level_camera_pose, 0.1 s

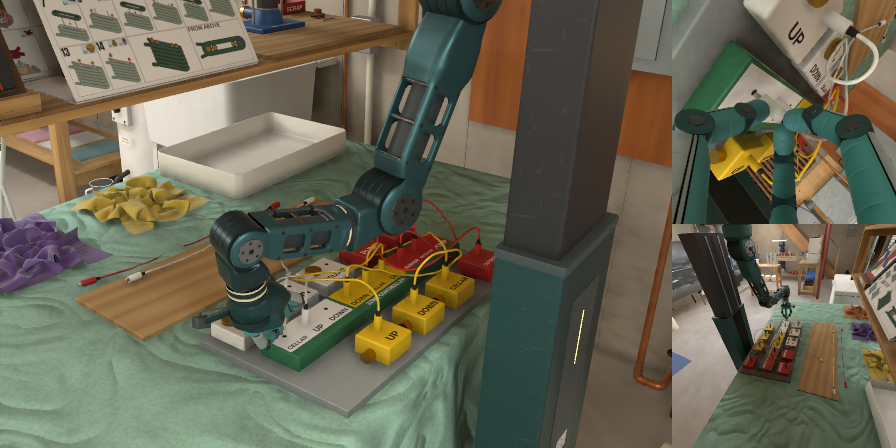R -81 661 1092, 26 61 75, 20 -79 58, 10, tips 0 -23 152, 8 4 148, -7 4 149. Base. Camera 1549, 1 42 91, 100 -2 0
R480665523526561575520421558010t500500500i500500500m500500500 B500500500

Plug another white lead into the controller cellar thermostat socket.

R481667524526561575520421558000i489494493m511493492
